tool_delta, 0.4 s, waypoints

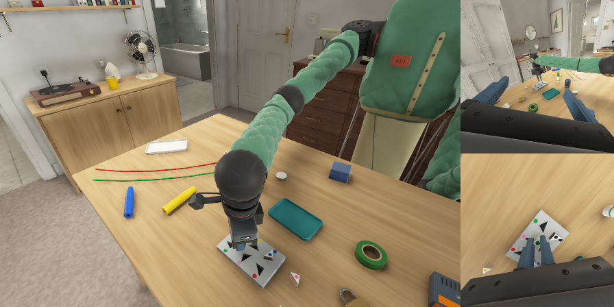R 7 446 314, -1 100 9, -14 -9 99, 13. L 542 179 411, -98 7 -16, -12 37 92, 110. Camera 498, -2 55 84, 100 3 0

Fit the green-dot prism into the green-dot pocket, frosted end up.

R513513503497495548487 L500500500500500500500
